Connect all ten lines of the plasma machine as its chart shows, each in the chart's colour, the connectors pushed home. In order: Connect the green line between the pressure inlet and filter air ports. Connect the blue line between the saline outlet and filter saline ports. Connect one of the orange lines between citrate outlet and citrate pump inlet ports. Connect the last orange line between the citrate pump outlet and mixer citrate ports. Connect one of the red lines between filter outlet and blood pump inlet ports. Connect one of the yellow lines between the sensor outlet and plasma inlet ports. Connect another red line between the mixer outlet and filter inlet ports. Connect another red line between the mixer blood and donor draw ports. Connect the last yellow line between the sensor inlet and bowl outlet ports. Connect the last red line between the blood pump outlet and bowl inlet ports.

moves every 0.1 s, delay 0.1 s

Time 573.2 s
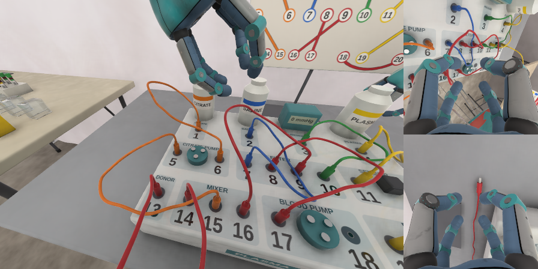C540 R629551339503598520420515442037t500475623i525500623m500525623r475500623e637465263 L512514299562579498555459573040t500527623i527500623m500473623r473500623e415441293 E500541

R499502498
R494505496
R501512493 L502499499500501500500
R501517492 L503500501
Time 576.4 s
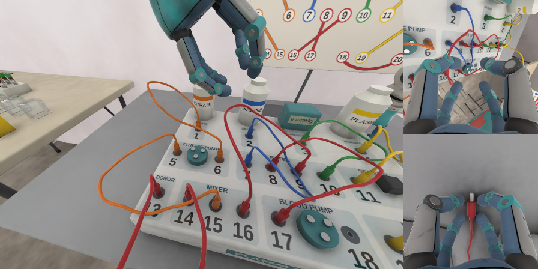C540 R627576340503598519418513445026t500479623i521500623m500519623r479500623e631481270 L512514299562579498555459573040t500527623i527500623m500473623r473500623e415441293 E500541

Rt500504500i496500500m500495500r504500500
Rt500504500i495500500m500495500r504500500
Rt500505500m500497500r504500500
R500499499t500499500i495500500m500500499r499500500
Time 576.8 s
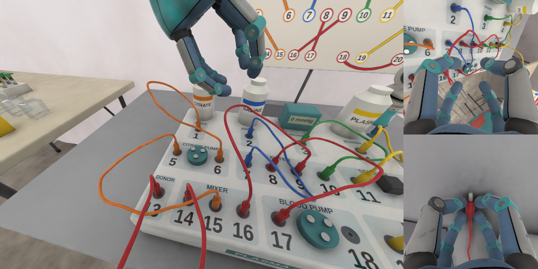C540 R627576340503598519418513445017t500484623i517500623m500515624r483500623e631481270 L512514299562579498555459573040t500527623i527500623m500473623r473500623e415441293 E500541

Rt500503498i496500498m500494497r504500498
Rt500506496i491500495m500488494r510500495
R501499499t500510495i488500493m500485493r514500493
Rt500508497i490500495m500489495r511500495
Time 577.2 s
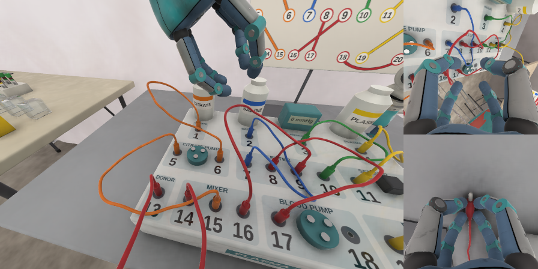C540 R627576340503598519418513445014t500485623i514500623m500513623r484500623e631481270 L512514299562579498555459573040t500527623i527500623m500473623r473500623e415441293 E500541

Ri492500496
Rt500507497i490500495m500488494r511500495
Rt500508496
hold
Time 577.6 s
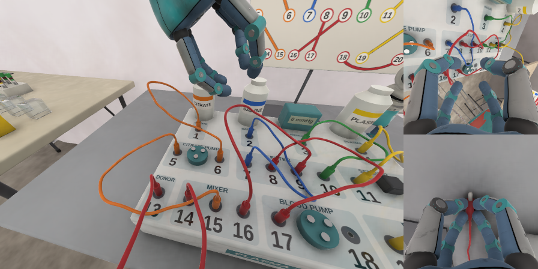C540 R627576340503598519418513445013t500486623i513500622m500512623r485500622e631481270 L512514299562579498555459573040t500527623i527500623m500473623r473500623e415441293 E500541

hold
hold
R501499498
hold
